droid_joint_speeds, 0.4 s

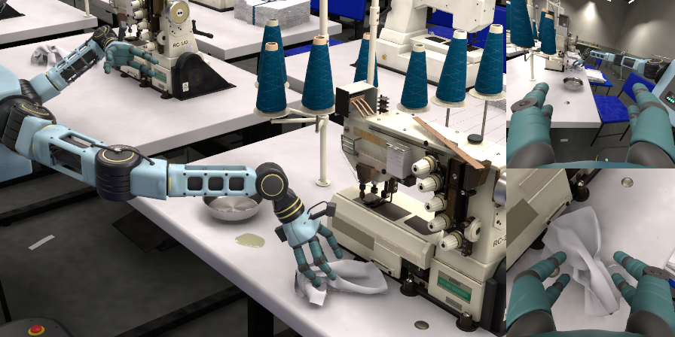R joints 64 78 -64 47 -107 56 -66, 466 -783 807, 34 -43 -84, -79 -61 0, 64, tips 19 -41 131, 19 40 131, -19 40 131, -19 -40 131. L joints 48 26 -19 84 -59 87 -134, 496 71 1016, -18 -98 -8, -96 16 22, 112, tips 19 66 131, 19 -66 131, -19 -66 131, -19 66 131. Torso joints 545. Camera -478 -1786 1691, 54 72 -43, 80 -60 -1

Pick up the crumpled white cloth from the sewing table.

[-0.02, -0.03, 0.00, -0.06, 0.01, -0.03, -0.03, 0.54, 0.000, 0.014, 0.000, 0.000, -0.013, 0.000, 0.000, -0.013, 0.000, 0.000, 0.013, 0.000, 0.00, 0.00, 0.00, 0.00, 0.00, 0.00, 0.00, 0.00, 0.000, 0.000, 0.000, 0.000, 0.000, 0.000, 0.000, 0.000, 0.000, 0.000, 0.000, 0.000, 0.000]
